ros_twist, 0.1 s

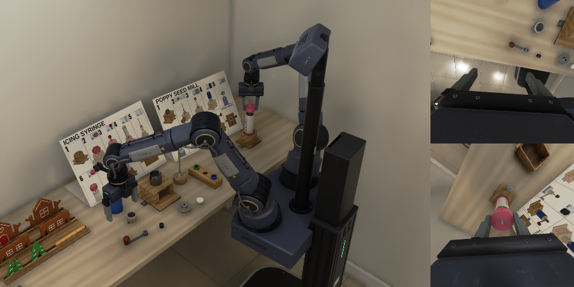R 455 -365 995, 0 0 -100, 79 61 0, 48. L 400 501 1042, 0 0 -100, 0 -100 0, 110. Base. Camera -675 1398 2322, 49 -64 -59, -80 -60 1

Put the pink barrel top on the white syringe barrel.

right_twist: {linear: {x: 0.001, y: -0.003, z: -0.024}, angular: {x: 0.00, y: 0.00, z: 0.00}}
right_gripper: {position: 0.038}
left_twist: {linear: {x: 0.000, y: 0.000, z: 0.000}, angular: {x: 0.00, y: 0.00, z: 0.00}}
left_gripper: {position: 0.110}
cmd_vel: {linear: {x: 0.000, y: 0.000}, angular: {z: 0.00}}
